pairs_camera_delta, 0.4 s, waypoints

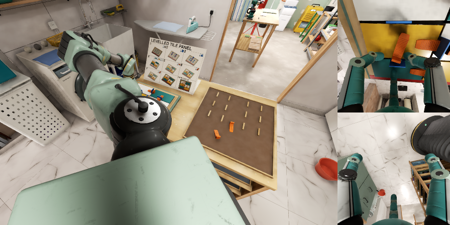R 461 564 14, 0 64 76, -33 -72 61, 142, tips 0 -82 147, 71 41 147, -71 41 147. L -241 -100 861, -10 64 76, 99 4 10, 51, tips 0 34 146, 29 -17 146, -29 -17 146. Base. Head 71 50. Camera 642, 0 -64 -76

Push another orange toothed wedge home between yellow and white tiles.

R: position x=+0 y=+0 z=+0 | L: position x=-12 y=-9 z=+8 grip=-1 thumb thumb_x=+0 thumb_y=+0 thumb_z=+0 index index_x=+0 index_y=+0 index_z=+0 middle middle_x=+0 middle_y=+0 middle_z=+0 | base forward=+0 left=+0 turn_left=+0.0 | head pan=-0.1 tilt=+0.0
